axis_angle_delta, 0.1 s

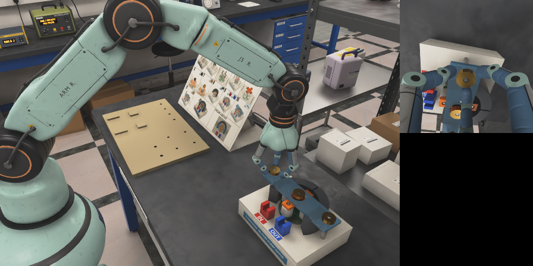R 456 -357 139, 0 0 -100, 82 -58 0, 34, tips 0 -25 147, 22 13 147, -22 13 146. Base. Camera -112 -650 691, 58 58 -58, 70 -72 -3

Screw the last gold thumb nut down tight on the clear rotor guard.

position: 0.0 0.0 0.0; rotation: 0.00 0.02 1.00 27.5; gripper: 3.4; index: 0.0 0.0 0.0; middle: 0.0 0.0 0.0
base: 0.0 0.0 0.0
